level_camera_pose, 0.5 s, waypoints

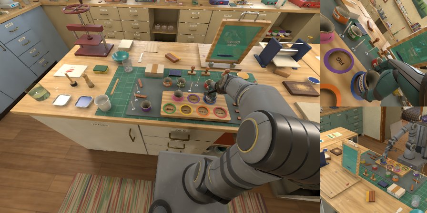R 286 499 434, 12 99 -1, 10 0 100, 52, tips 12 8 104, 18 72 105, 3 73 105. Base. Head 6 54. Camera 572, 0 81 58, 100 0 0
R571625358512599499510500600052t500500500i500500500m500500500 B500500500 E500500

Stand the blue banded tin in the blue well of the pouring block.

R570627359509600499510500600037t500504500i500498500m500498500
